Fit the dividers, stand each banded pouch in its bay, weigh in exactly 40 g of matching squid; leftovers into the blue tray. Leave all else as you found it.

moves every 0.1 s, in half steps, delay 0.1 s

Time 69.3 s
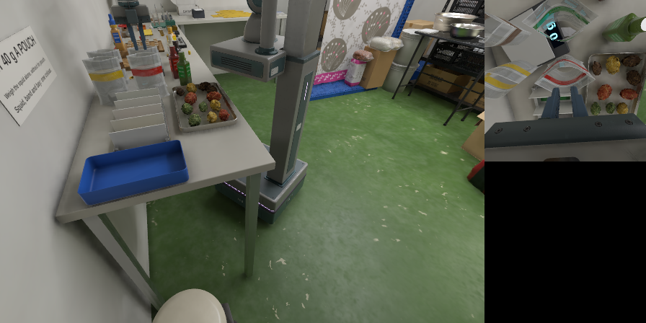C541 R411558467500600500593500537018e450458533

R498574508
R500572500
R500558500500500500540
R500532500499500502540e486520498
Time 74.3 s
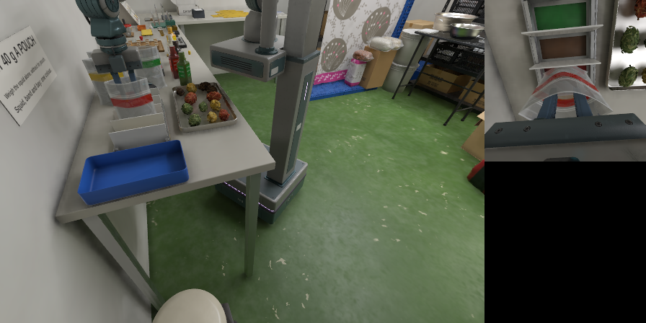C541 R421574403500600500593500536018e446486482

hold
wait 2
R500466500
R499432502
R491406510
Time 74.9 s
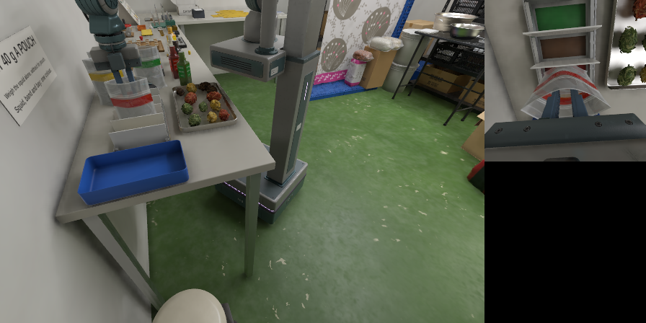C541 R420570403500600500593500536018e446486483

R477412525
R452440550500502500500
R431474573e477490556
R420494585500502500500
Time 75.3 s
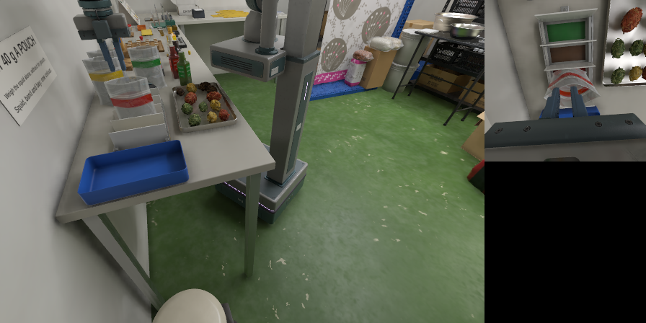C541 R416555408500600500593500536018e447477488

R418498586500502500500
R418496584500502500500
R420498585500502500500
R420498585500504500500
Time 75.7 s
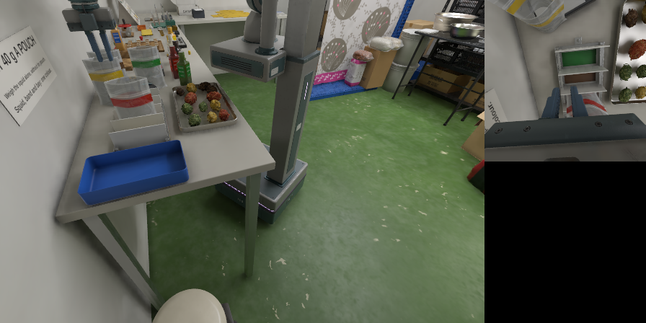C541 R399554425500600500594500534018e442477500

R421498583
R432498571
R446498556e485518527
R469498531
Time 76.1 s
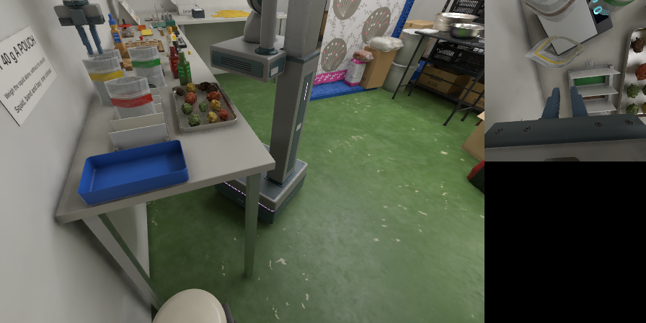C541 R382554442500600499595500533018e438479508

R489500512
hold
R502500501
R499500504
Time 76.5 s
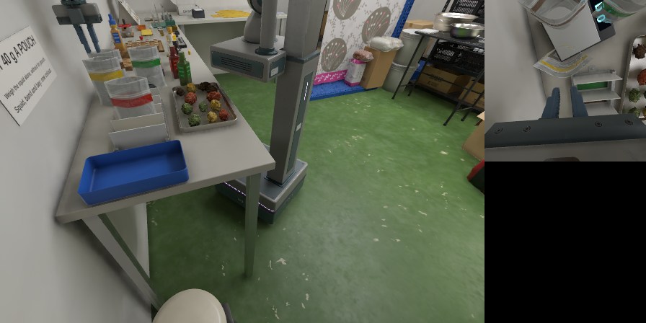C541 R379554445500600500594500533018e437481510

R492504525
R485512544500496500500
R482528553500494500500
R484544545
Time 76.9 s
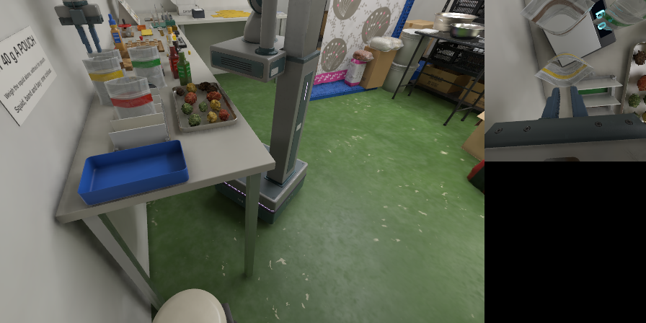C541 R377556450500600499594500534018e437481513

R492562525
R497574510500498500500
R502572501
R500560500500500500540
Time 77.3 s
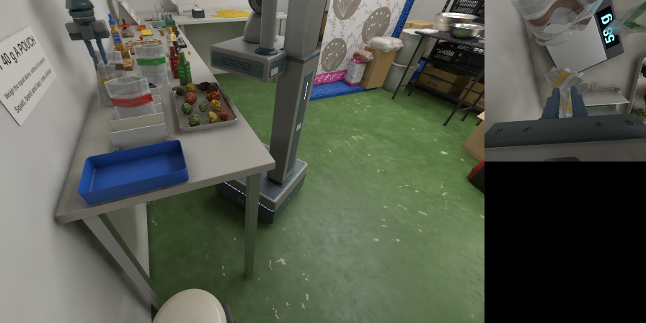C541 R376569455500600499593500536018e434485517

R500536500500500500540
R500514500500500500537
hold
hold
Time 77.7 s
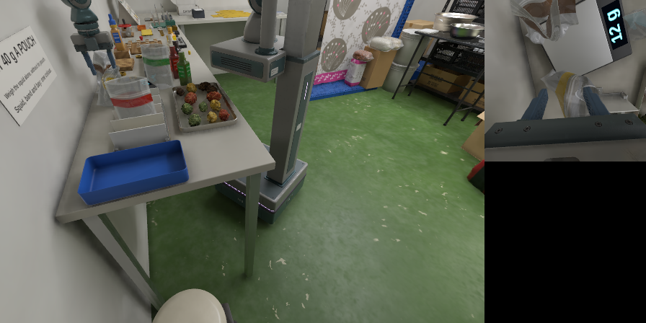C541 R376575455500600500593500536064e433489516

hold
hold
hold
hold
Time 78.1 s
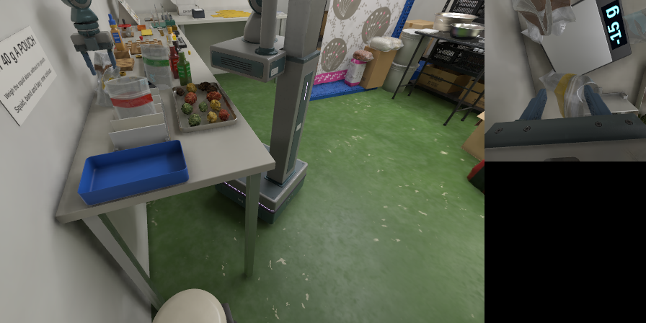C541 R376575455500600500593500536064e433489516

hold
hold
hold
hold
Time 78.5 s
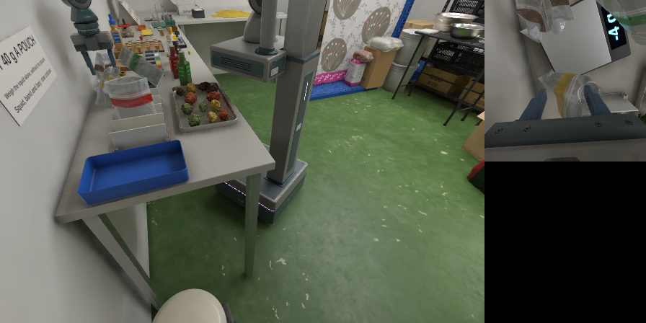C541 R376575455500600500593500536064e433489516

hold
hold
hold
hold
